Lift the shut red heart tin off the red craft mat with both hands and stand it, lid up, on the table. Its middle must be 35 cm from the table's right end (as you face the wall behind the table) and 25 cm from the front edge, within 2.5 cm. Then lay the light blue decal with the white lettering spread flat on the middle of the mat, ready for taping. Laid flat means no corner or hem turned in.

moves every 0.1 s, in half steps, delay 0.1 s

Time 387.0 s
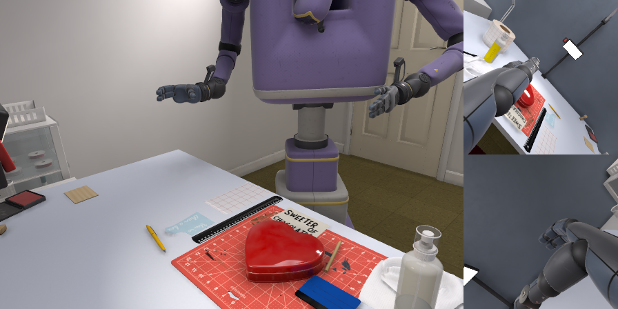C521 R454545495493505400400495507082t517489604i526592607m507592607e496518598 L584551470402514516514486598026t551412563i526371585m507371585e686521525

R515496468500488504500e462490501 L512488453501482490500t501500500
R519494462500486504500e464494497 L514480434499474486500t501500500
R520494460500484504500 L515476422499468484500t499500500
R522490454501480506500 L517474418500468482500t499500500
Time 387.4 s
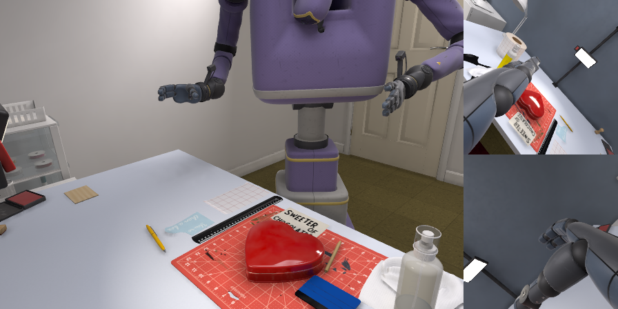C521 R458544489501504400400493498082t517489604i526592607m507592607e492519596 L586547459402521501498486599026t552412563i526371585m507371585e687521522

R523490450501478506500 L517476420504470478500
R525490447501478506500 L516480428508474473500
R525490449501478506500 L514486438511482469500
R523490450501478506500 L514492455513492467500
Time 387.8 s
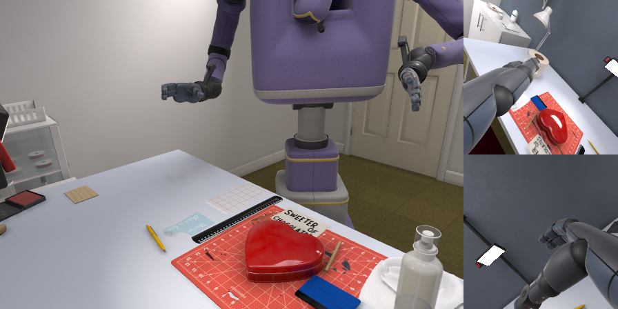C521 R463541478517505402402488482082t517489604i526592607m507592607e485521592 L589542443410539482475486596026t551412563i526371585m507371585e686519512

R523490450501478508500 L511498469515502466500
R525490449503478508500 L504504482515514468500
R525490449503480508500 L499506490513522471500
R526490451503480508500 L496510498512526475500
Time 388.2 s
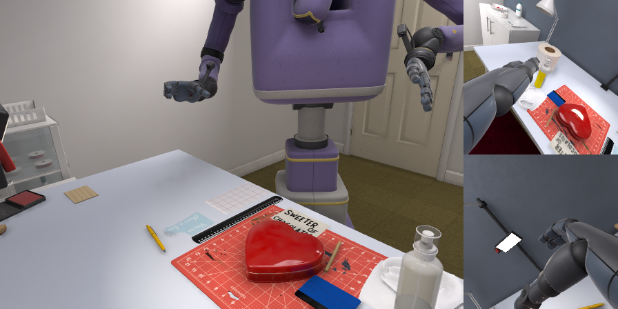C521 R468539468533507406407484466082t517489604i526592607m507592607e479524586 L591541437421561491475482595026t551412563i526371585m507371585e686511498

R524490454503480510500 L492510503510530479500
R524490452505480510500 L490510503506534481500
R524492452505480510500 L488508503505534484500e493470465
R524490454505480512500 L488508503503536486500
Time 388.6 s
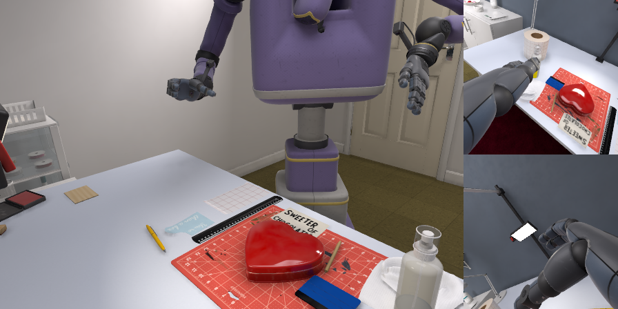C521 R473537459547512412415479452082t517489604i526592607m507592607e474527578 L589543439432572511494479598026t551412563i526371585m507371585e686504489

R524488454505480512500 L488506503501538488500
R524490454505482512500e498512476 L490508503501538492500
R524490456507482513500e520522476 L490506501499538494500
R520494456509482513500e530524473 L490506499497538494500
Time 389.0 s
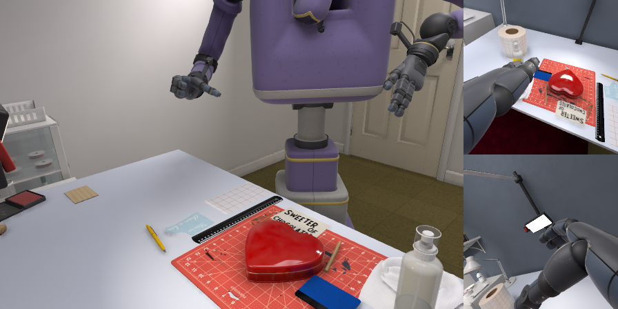C521 R478535449558519421425474439082t517489604i526592607m507592607e473530570 L586544440444577529519478596026t551412563i526371585m507371585e684499482

R518494456509484513500e511516469 L488504499496538496500
R518494456509484515500e493508467 L488502497494538497500
R516496456511484515500 L489502495492538499500
R514496455511486513500 L489502491490538501500
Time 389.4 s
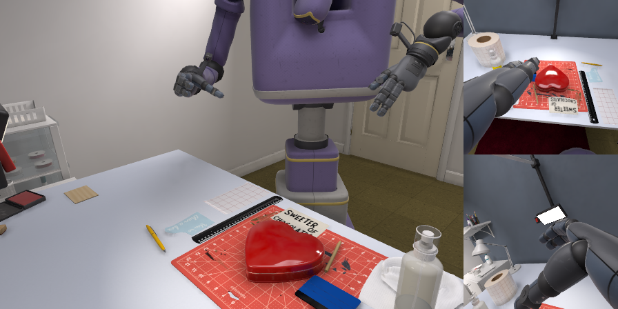C521 R481534441564531430436471428082t517489604i526592607m507592607e478536559 L583544441456580540544481588026t551412563i526371585m507371585e680496477

R514498455511486513500 L491502489490538503500
R512500455511486515500 L491500487490538503500
R510498453513488515500 L493500485488536505500
R510498451513488513500 L492500483487536507500
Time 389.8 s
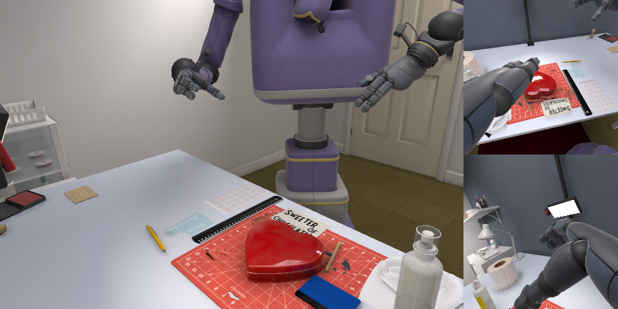C521 R484534432568544441448472420082t517489604i526592607m507592607e475536548 L581543439466583545568488573026t551412563i526371585m507371585e676495473

R510498451513488513500 L492498481485534507500
R509496449515488513500 L492496479483534508500
R509496449517488512500 L492496475481534510500
R509494449517488510500 L493496470481532510500
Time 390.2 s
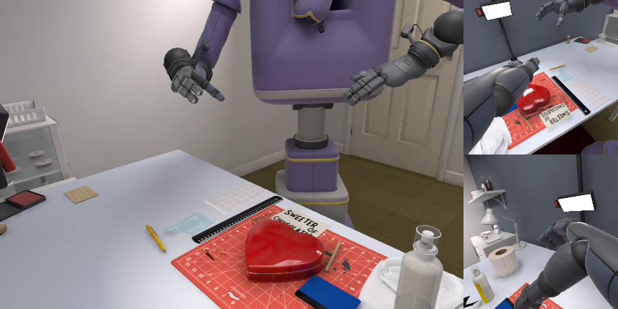C521 R485533422568556452458477412082t517489604i526592607m507592607e470534534 L579542436473586543584500554026t551412563i526371585m507371585e670497470

R513492449517488510500 L495494468479530512500
R515488448517490510500 L495492466477528512500
R516486450517490508500 L497492464477526512500
R516482454517488507500 L496490460475526514500
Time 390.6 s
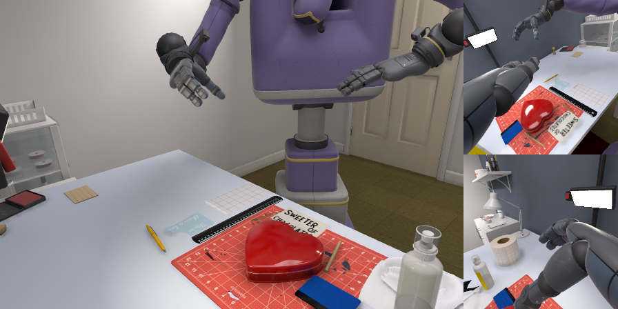C521 R487531411567566466467486407082t517489604i526592607m507592607e466529519 L577540430474590535593515533026t551412563i526371585m507371585e664499468

R518480458517486507500 L496492458475526514500
R517480462515488507500 L496492458475524514500
R515482468512490505500 L496490460477522514500
R516484472510492503500 L497494468483518512500
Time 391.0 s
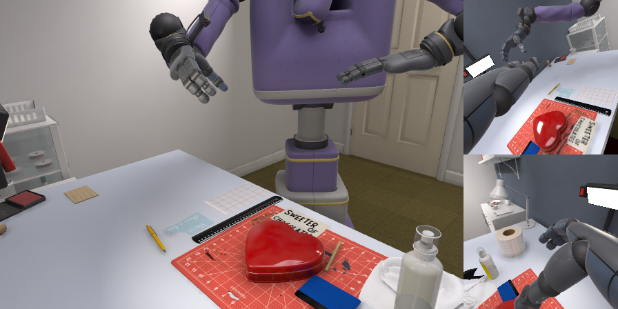C521 R490526404566572480476496403082t517489604i526592607m507592607e466521504 L576537421469592523595529511026t551412563i526371585m507371585e657500466

R514488477508494503500 L500498476489512507500
L501500486492506503500
R503500494
L502504496
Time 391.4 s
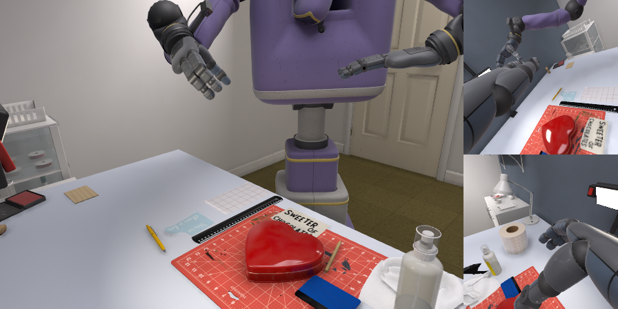C521 R492524400566574486480500402082t517489604i526592607m507592607e467516497 L575536418467592518594534500026t551412563i526371585m507371585e653500464

hold
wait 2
R501504494
R503506494
R503506494
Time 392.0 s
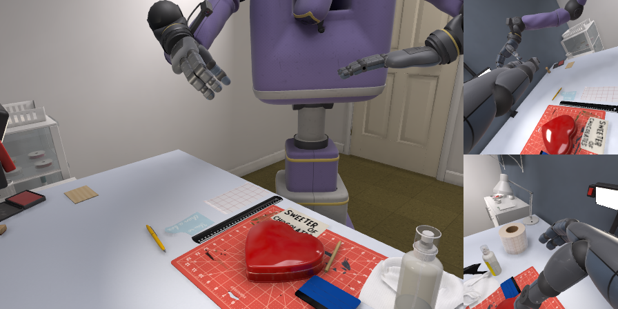C521 R492524400566574486480500402082t517489604i526592607m507592607e467516497 L575536418467593518594534501026t551412563i526371585m507371585e653500464

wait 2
R502502496
R502504496 L502506496
R502512496e493512511 L504514496e506512503
R502522496e491522511 L503522494e503528506
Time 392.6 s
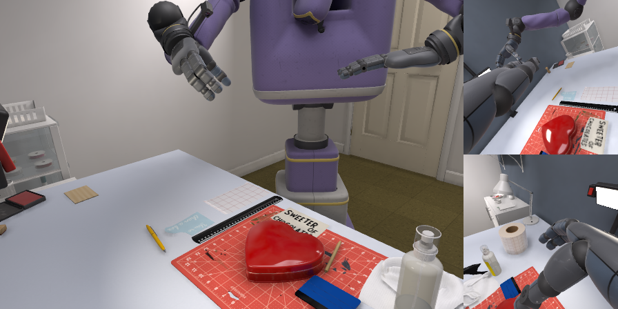C521 R492524400566574486480500402082t517489604i526592607m507592607e467516497 L575536418467593518594534501026t551412563i526371585m507371585e653500464

R502530496e489530511 L501530494e501542506
R502536496e489538509 L499536494e502548504
R502544496e489546509 L502544496e503556506
R502550498e489548511 L503552494e501560506
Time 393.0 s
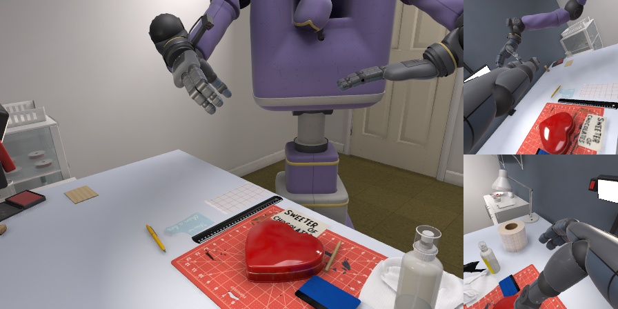C521 R492531400566574486480500402082t517489604i526592607m507592607e467522497 L575543418467593518594534501026t551412563i526371585m507371585e652508465

R502554498e491548513 L501554494e501558506
R502550496e491546511 L502550496e502554504
R502542496e489544507 L502544496e506550501
R502544496502500500500e489546509 L502546496e504552502
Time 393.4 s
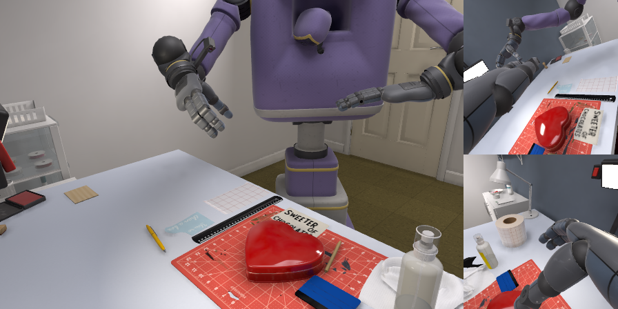C521 R493542400566574486480500402082t517489604i526592607m507592607e467532497 L575553418467593518594534501026t551412563i526371585m507371585e651521466

R502548496e489546509 L502548496e504554502
R502542496e489546509 L502544496e506550501
R502542498e487546509 L502544496502500500500e506550501
R502546498e487548511 L504546496e506552501
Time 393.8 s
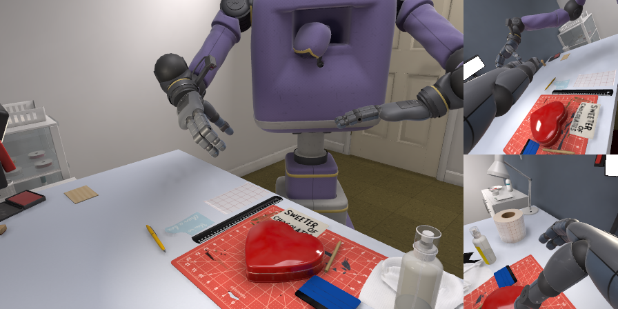C521 R492551400566574487480501402082t517489604i526592607m507592607e467542497 L575562418467593518594534501026t551412563i526371585m507371585e651532465

R502546496e489546509 L502546496e506552499
R502546496e489546509 L502546496e506552501
R502544496e489546509 L502546496e506550501
R502542498e489544509 L502544496e506548499
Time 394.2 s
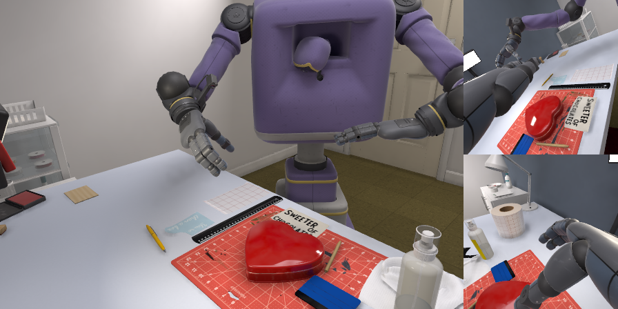C521 R492560400566574487480501402082t517489604i526592607m507592607e466552497 L575572418467592519594533501026t551412563i526371585m507371585e651543465

R502542498e487544509 L502540496e506548499
R502542498e487544507 L502540496e508548499
R502544496e489546507 L502546496e506550499
R502542496e489544507 L502544496e506550499
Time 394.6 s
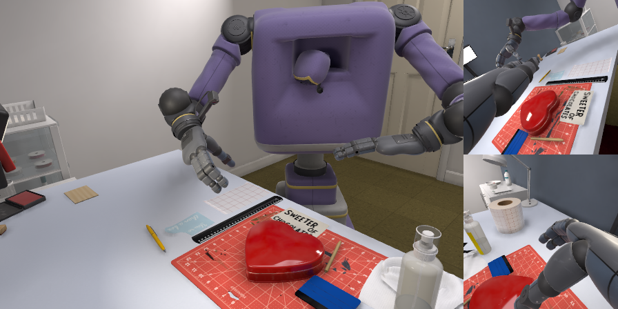C521 R493569400566574487480501402082t517489604i526592607m507592607e465562496 L575580417467592519594533501026t551412563i526371585m507371585e652554465

R502542498e487544509 L502544496e506550499
R500544498e487546509 L502544496e506550499
R502544498e487546507 L502544496e508550499
R502546498e487546507 L502546498e508552499
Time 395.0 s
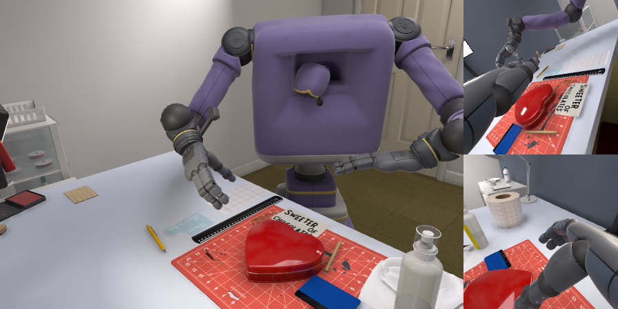C521 R492578400566574487480501402082t517489604i526592607m507592607e464571496 L575589417467592519594533501026t551412563i526371585m507371585e652564464

R502544498e487546507 L502544498e506552499
R502544496e489546507 L502546498e506552499
R502542496e486544505 L502544496e506550497
R502542498e487544507 L502542496e506550497
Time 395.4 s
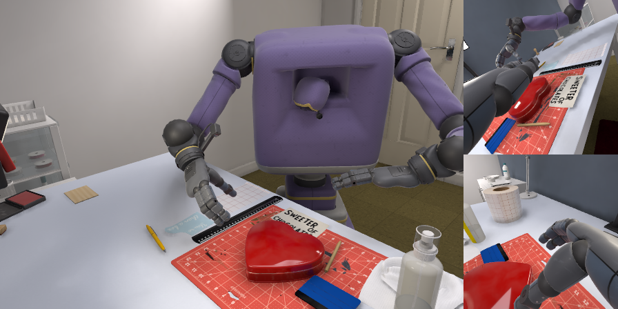C521 R493587400566574487480501402082t517489604i526592607m507592607e462581496 L575599418467593519594533501026t551412563i526371585m507371585e653576463

R502540498e487544507 L502542498e506552497
R502538498e484544505 L502540498e506552497
R502530498e482540504 L502530498e505550493
R502520498e484528505 L502522498e504536496
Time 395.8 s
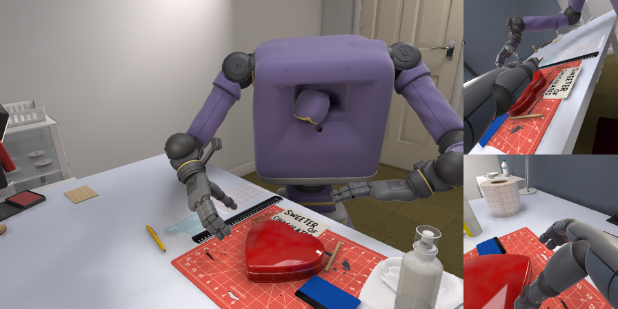C521 R493595400566574487480501402082t517489604i526592607m507592607e461591495 L575607417467592519594533501026t551412563i526371585m507371585e654587462

R502512498e489514507 L502514498e502520500
R500504500498500500500 L502506498498500502500
hold
R502506498 L502506496500500500500
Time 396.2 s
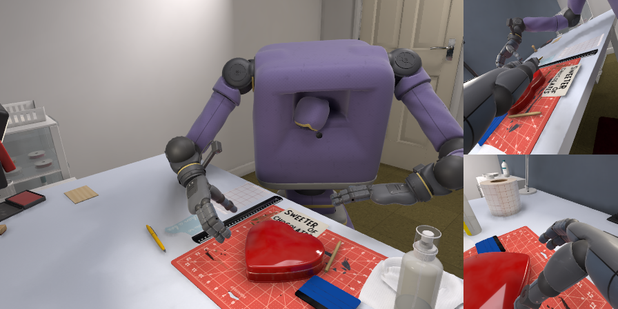C521 R492596400566574486480500402082t517489604i526592607m507592607e459595495 L575608418466592518594534501026t551412563i526371585m507371585e655592462

hold
hold
R504514500 L497514470
R506522501 L491524441
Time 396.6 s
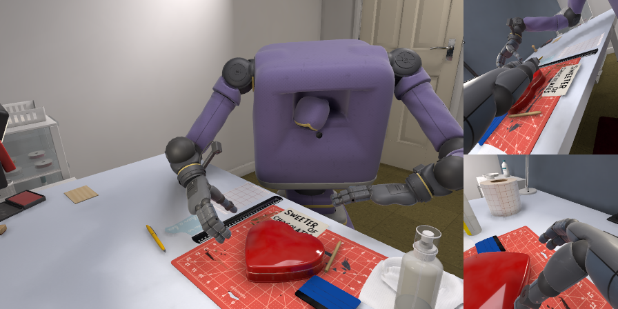C521 R492597400566574486480500402082t517489604i526592607m507592607e459595495 L575608417467592518594534501026t551412563i526371585m507371585e654592462

R506532503 L487532421
R509536505502500502500 L486538415500498500500
R510546503 L485548427
R514558501 L483560445
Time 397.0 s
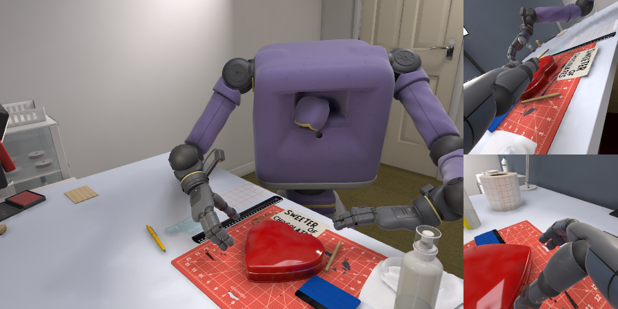C521 R494603401565575487480500402082t517489604i526592607m507592607e460597497 L572615401466592518594534501026t551412563i526371585m507371585e643587454

R518564498 L483566467
R518560496 L485564485
R518544496500498500500 L488548495
R518524496 L486526495
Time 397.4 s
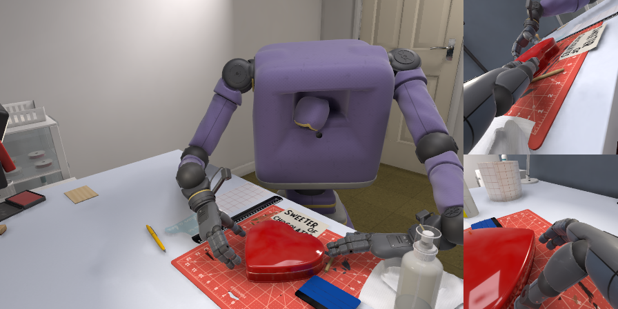C521 R497615401565575487480501402082t517489604i526592607m507592607e464601500 L568627396466592518594534501026t551412563i526371585m507371585e631583450

R518510496 L486512495
R518504496 L486508497
R518504498 L488506497
Rt503500500 L490504497
